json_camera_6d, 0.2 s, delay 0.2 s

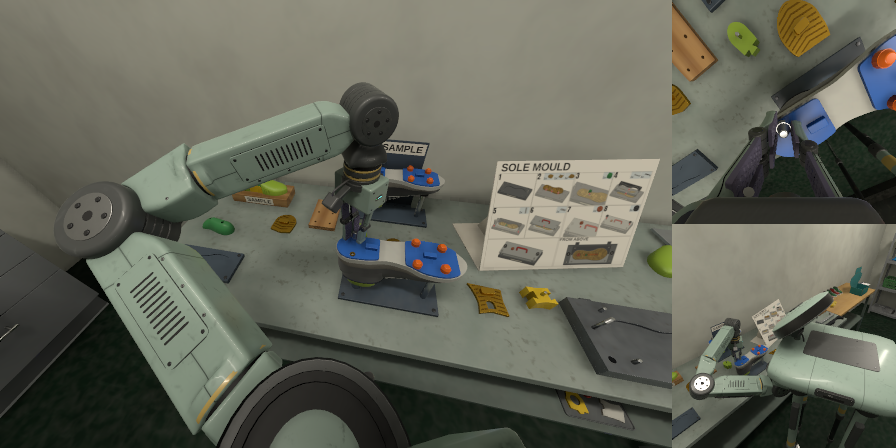R 44 19 491, 0 71 71, 71 50 -50, 17. Base. Head -12 45. Camera 1351, 0 -71 -71
{"arm": {"position": [0.044, 0.019, 0.491], "rotation": [0.707, -0.499, 0.501, 0.707, 0.500, -0.499], "gripper": 0.017}, "base": [0.000, 0.000, 0.000], "head": [-0.208, 0.785]}

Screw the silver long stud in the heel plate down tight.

{"arm": {"position": [0.044, 0.019, 0.491], "rotation": [0.467, -0.624, 0.627, 0.884, 0.331, -0.329], "gripper": 0.032}, "base": [0.000, 0.000, 0.000], "head": [-0.211, 0.784]}
